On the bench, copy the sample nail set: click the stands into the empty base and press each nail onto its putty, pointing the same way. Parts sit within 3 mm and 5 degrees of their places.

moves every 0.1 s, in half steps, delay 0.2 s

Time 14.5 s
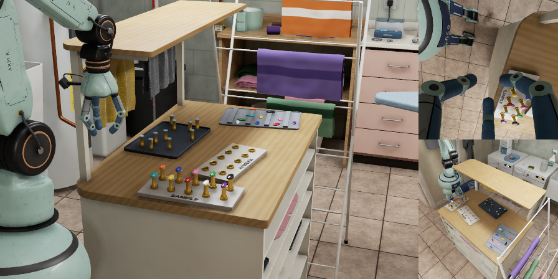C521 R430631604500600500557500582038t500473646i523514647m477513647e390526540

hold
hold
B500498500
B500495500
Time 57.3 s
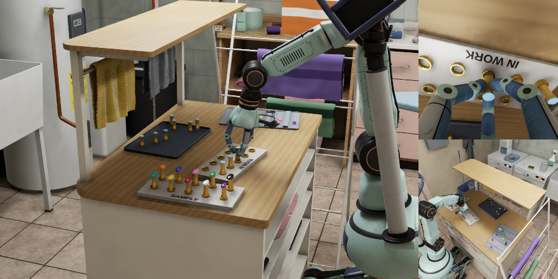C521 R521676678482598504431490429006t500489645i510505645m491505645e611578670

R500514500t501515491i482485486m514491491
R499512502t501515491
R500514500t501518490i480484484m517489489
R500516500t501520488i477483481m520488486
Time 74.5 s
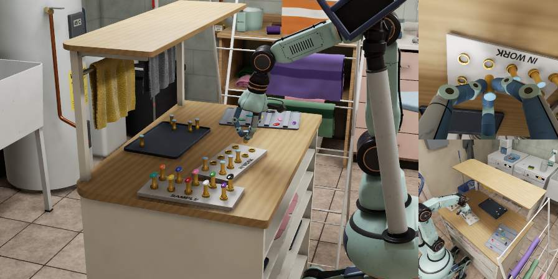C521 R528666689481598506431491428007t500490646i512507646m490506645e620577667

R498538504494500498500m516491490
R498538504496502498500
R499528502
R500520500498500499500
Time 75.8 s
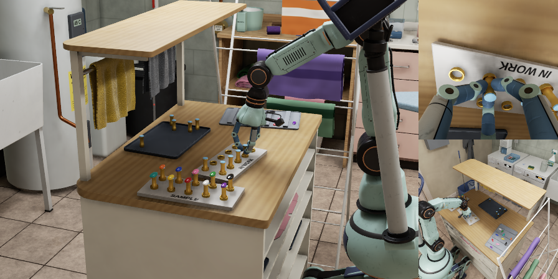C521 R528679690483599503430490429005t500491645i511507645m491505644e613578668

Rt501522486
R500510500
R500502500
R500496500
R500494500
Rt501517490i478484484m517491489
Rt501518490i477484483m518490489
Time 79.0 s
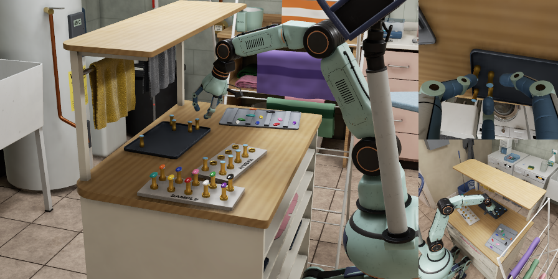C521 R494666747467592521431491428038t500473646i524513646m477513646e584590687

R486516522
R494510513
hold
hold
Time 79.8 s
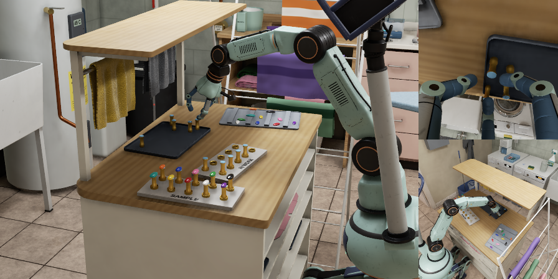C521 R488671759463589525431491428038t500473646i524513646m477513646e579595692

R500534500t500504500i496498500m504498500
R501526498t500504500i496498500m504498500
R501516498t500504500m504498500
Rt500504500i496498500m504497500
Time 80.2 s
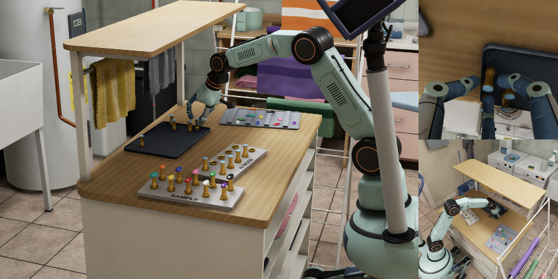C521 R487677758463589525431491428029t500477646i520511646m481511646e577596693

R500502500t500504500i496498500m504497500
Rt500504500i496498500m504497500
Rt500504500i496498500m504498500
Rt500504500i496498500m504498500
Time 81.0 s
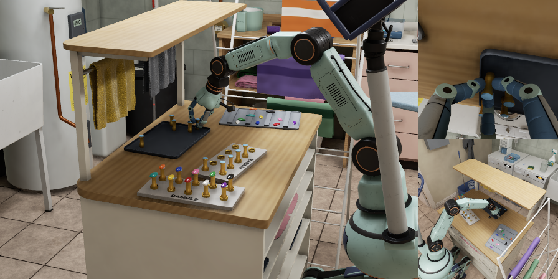C521 R487680758462589525431491428011t500487647i513508647m489506647e576597693

R501470492t500512494i485491491m514492491
R502458479t500508496i490494494m508495495
R505452463
R509450445
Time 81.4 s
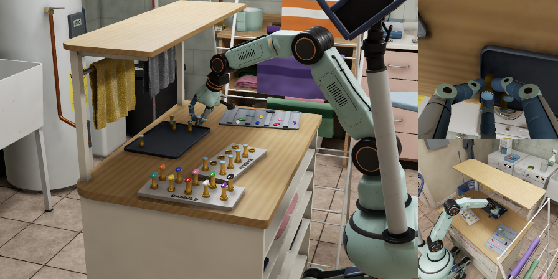C521 R488678758462589525431491428007t500488646i511507646m492505646e577596692

R512452427i490493494
R515458415
R516464409499500497500t500508496m509495495
R515472404497498497500
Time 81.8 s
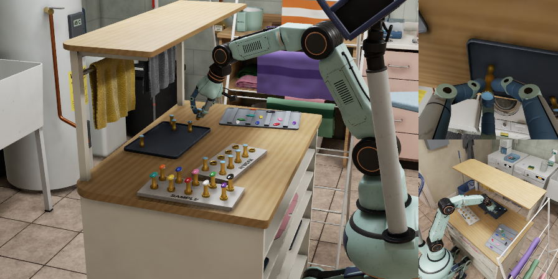C521 R490666746462589525431491428007t500488646i511507646m491505645e584590685

R516478402495498496500t500510495i488492493m510494494
R517482401496500494500t500511494i487491492m512493493
R516488402496500494500t500512494i486490491m513493492
R514492402494500493500
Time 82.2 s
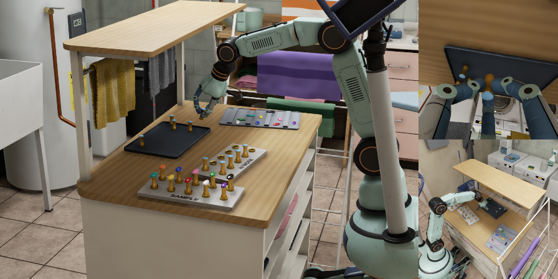C521 R493660725464590524431492428007t500488646i511507646m492505645e593584676

R516494398493500491500m512493492
R516500398493500491500
R514506402491500490500
R514510406490498487500
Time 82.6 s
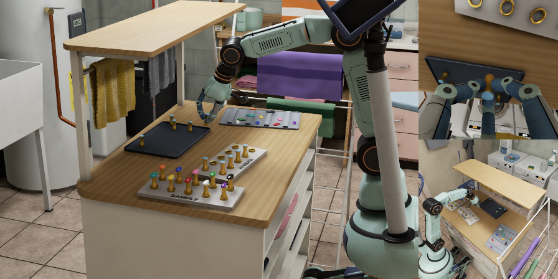C521 R497658706468592522431493428007t500488646i511507646m492505645e600581672

R513516414489498484500
R510522430487500484500
R507526444488500486500
R504528465492500492500
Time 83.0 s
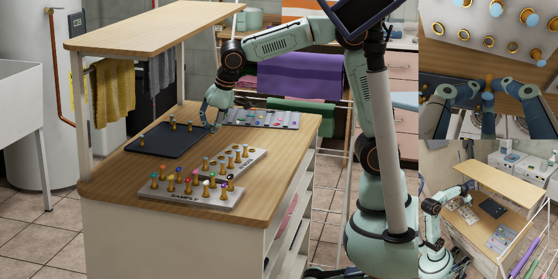C521 R501660682477596516430495428007t500488646i511506646m492505645e600581670

R504526480t500508496i491492494m506495496
R501516492
hold
hold
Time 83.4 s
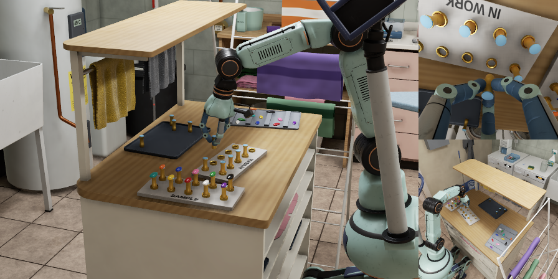C521 R503665674483598511430496429007t500488646i511506646m492505645e597582670

R500500500
R500502500t501510495i488491493m509494495
R498518499503500499500t501515492i482487488m516491490
R497532501503500497500t501516491i481487487m517490489
R497538501504500495500
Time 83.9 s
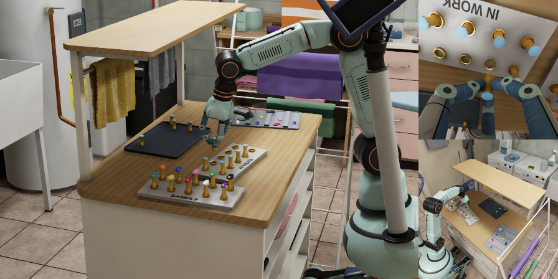C521 R503666673483598511430496429007t500488646i511506646m491505645e596582670

R497538501t501516491
R498528499503500499500
R500518500
R500514500
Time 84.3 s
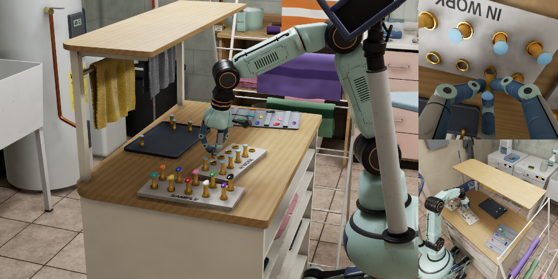C521 R502674673486598513430499429006t500488646i511506646m492504645e592584670

R499514502
R500512500
R500510500
R502512501t501518489i479485484m518489487
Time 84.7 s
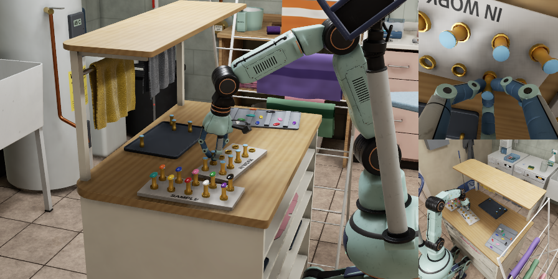C521 R502678673486598514430500429006t500488646i511506646m492504645e591584669

R502512501t501520487i477483481m521488485
R500512500t501522486i475482479m523486482
R500512500t501522486
Rt501522486
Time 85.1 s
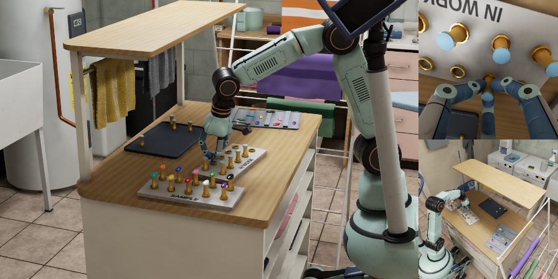C521 R502679673485598514430500429006t500489645i510506645m492504645e591584669

Rt501522486
R500510500
R500502500
R500494500
R500494500
Rt501520488i477483482m520488486
Rt501522486i475482479m523487483
Rt501522486
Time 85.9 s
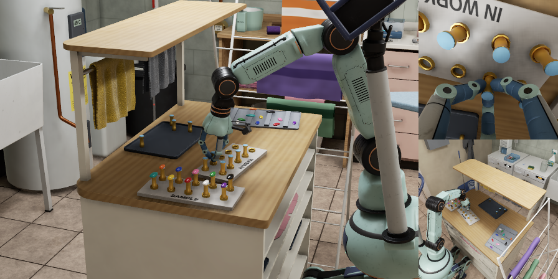C521 R502679673486598514430500429006t500489645i511506645m492504645e591584670

Rt501517490i480485485m518489488
R502498501t500506497i493495496m506496497
R500500500t500499500i501501500m499500500
R500498500t500497500i503501500m497502500
R500494500t500495500i504502500m496502500
R500484500t500486500i512507500m486508500
R501470503t500488501
R497454518i507505501m490506501
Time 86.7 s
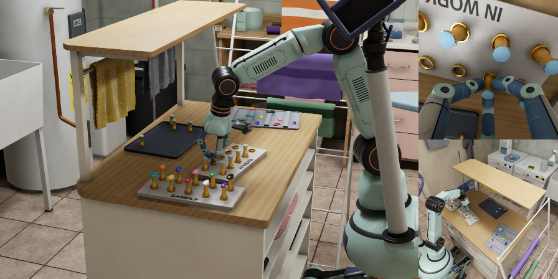C521 R502678673486598514430500429012t500485646i514508646m490506646e591584670

R490446539501500503500
R483454565503500508500
R481468585504500511500
R478486595504500511500
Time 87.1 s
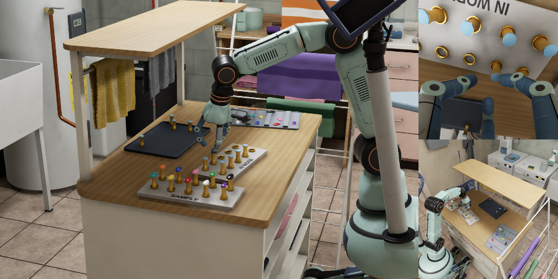C521 R501669677485598514430500429037t500473646i523514646m478513646e593583670

R475498598504500511500
R475508598505500509500
R477512599505500509500
R476514601505500509500
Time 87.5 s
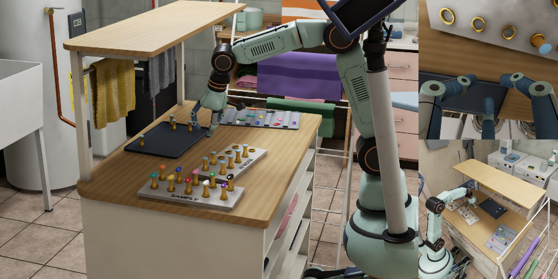C521 R496664695478596516430496429037t500473647i523514647m477513647e593584673

R475512598505500509500
R476512596504500511500
R478512595504500511500
R480510592505500509500
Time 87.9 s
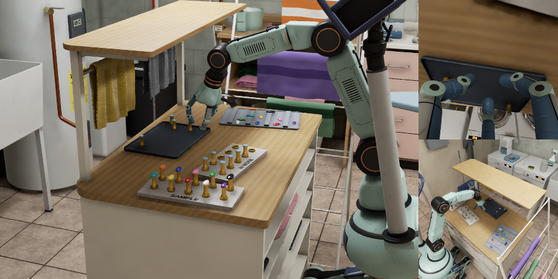C521 R490667720472594519431494428037t500473647i523514647m477513647e586587678

R480506583505500509500
R482502573504500511500
R486502557505500509500
R490504544504500506500
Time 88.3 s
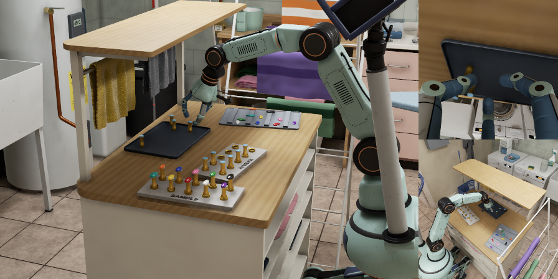C521 R485669740465591521431491428037t500473647i523514647m477513647e580592685

R493508532
R495504517
hold
hold
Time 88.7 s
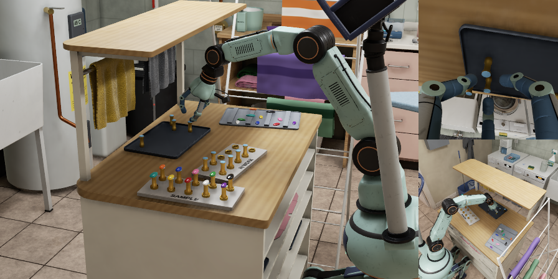C521 R482670749461589523432489428037t500473647i523514647m477513647e577595690

hold
hold
R499518502t500505500i496497500m504498500
R500536504
R500540504t500505500i496497500m504498500
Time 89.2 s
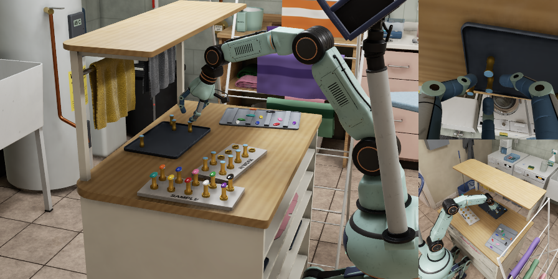C521 R482670751461589523432489428037t500473647i523514647m477513647e577595690

R500536500t500505500i495497500m504497500
R500526500t500505500i495497500m504497500
R500516500t500505500i495497500m504497500
Rt500505500i495497500m505498500
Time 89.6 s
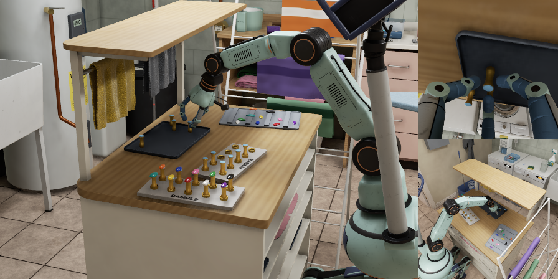C521 R482677751461589523432489428028t500478647i519511647m481511647e575597691

R500502500t500505500i495497500m505498500
Rt500505500i495497500m505498500
Rt500505500i495497500m505497500
R500500500t500502499i496498498m504498498
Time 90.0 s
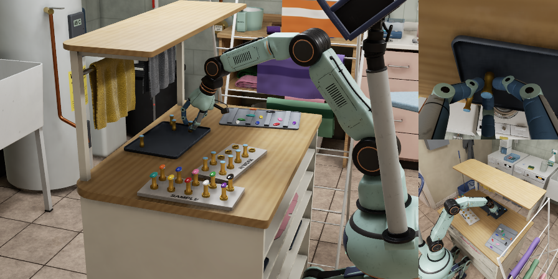C521 R482680751461589523432489428014t500485647i513507647m486508647e575597691

Rt500507496i490494494m510494494
Rt500511493i485491489m515491490
R501498498m512493492
R507488494t500512494i486490490m512493492
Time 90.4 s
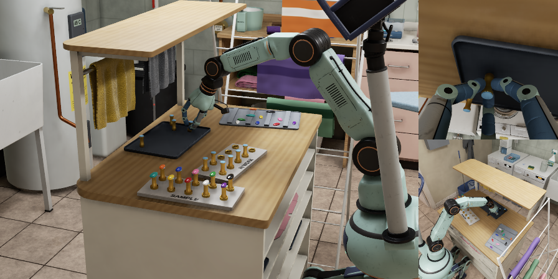C521 R482680751461589523432489428009t500487647i511507647m489506646e575597691

R514476487t500508496i491492494m508496496
R526470474499500497500
R536470461496500494500
R550470450493500491500
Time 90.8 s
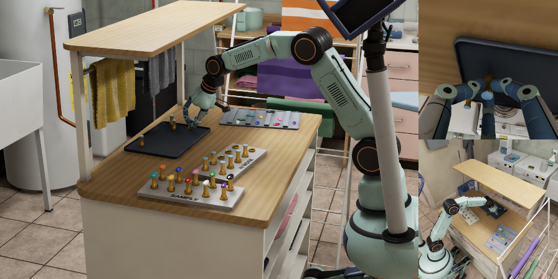C521 R483677750461589523432489428007t500488646i510506646m490506645e577595690

R558472440493500491500t500509496i490491493m508495495
R566476433493500491500
R572480429493500491500t500510495i488490492m510494494
R573482427494500489500t500512494i487490491m511493494
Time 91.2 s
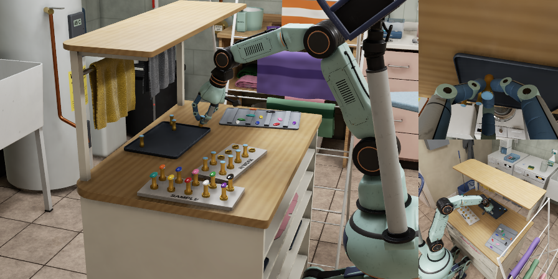C521 R494671739466592520431490428008t500488646i510506646m490506645e586588683

R572486429494500489500t500512493i486489490m512493493
R572488429495500491500
R572490429493500491500
R569492432494500489500
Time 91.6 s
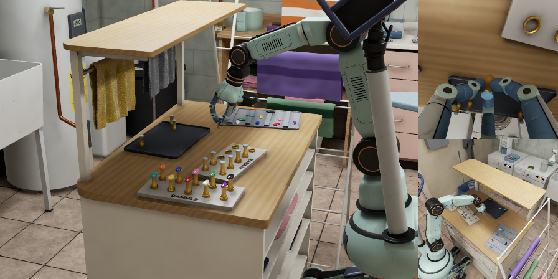C521 R508667726472594517431492428007t500488646i510506646m491505645e600581673

R562496437494500489500
R554500445493500491500
R543500455493500491500
R534502467t500510495i489489492m509495495
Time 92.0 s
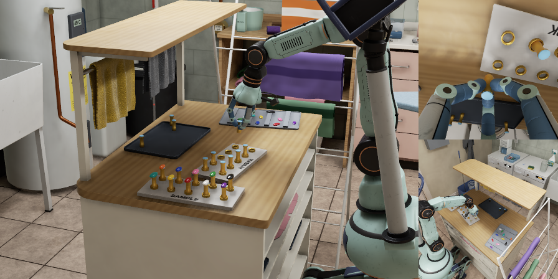C521 R526666709479597513430494429007t500488646i510506646m491506645e614578666

R524504475t500511494i487488491m510494494
R513504486t500508496i491491494m506496497
R504502495
hold
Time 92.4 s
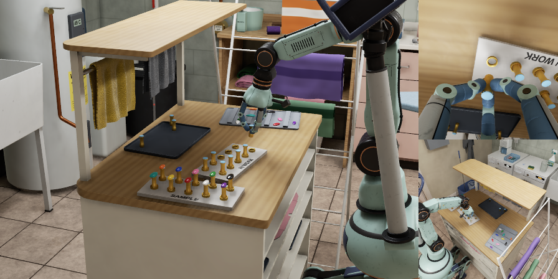C521 R534666701482598511430495429007t500488646i510506646m491506645e621577664

Rt500509496
R500502500t500511495i489489492m509495495
R498516499501500498500t500516491i482486487m516491490
R498532499t500517491i482485486m516490489
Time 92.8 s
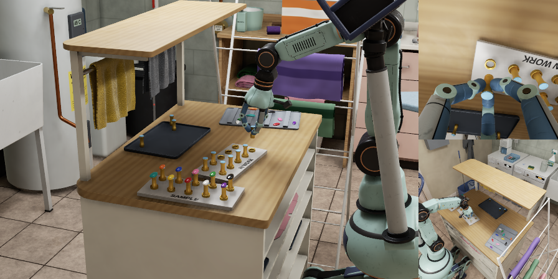C521 R534666700483598510430495429008t500488646i510506646m490506646e621577664

R498538499502500496500
R500536500i482485486
R500528500
R500518500
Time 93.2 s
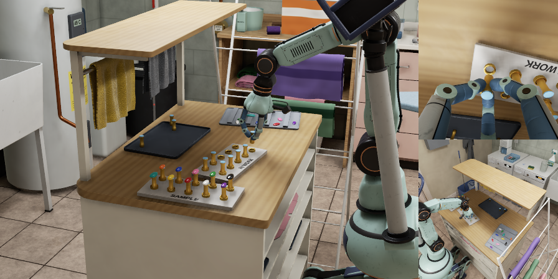C521 R534671700484598511430496429007t500488646i510505646m491505645e619577665

R500514500
R500514500
R500512500
R500512500
